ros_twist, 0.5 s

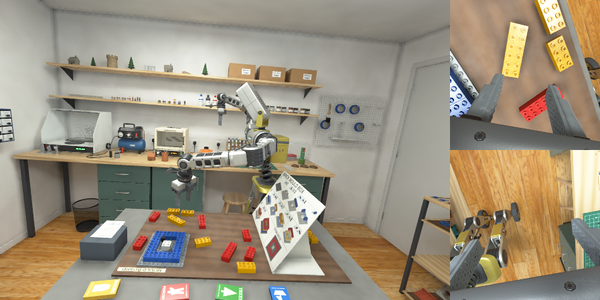R 297 -358 1283, 0 0 -100, 0 -100 0, 110. L 480 390 950, 5 -22 -97, -64 -76 14, 52. Base. Camera 373 1304 1379, -8 -98 -18, -100 7 7

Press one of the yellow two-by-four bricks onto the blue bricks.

right_twist: {linear: {x: 0.000, y: 0.000, z: 0.000}, angular: {x: 0.00, y: 0.00, z: 0.00}}
right_gripper: {position: 0.110}
left_twist: {linear: {x: -0.030, y: -0.162, z: -0.073}, angular: {x: 0.12, y: -0.30, z: 1.04}}
left_gripper: {position: 0.052}
cmd_vel: {linear: {x: 0.000, y: 0.000}, angular: {z: 0.000}}
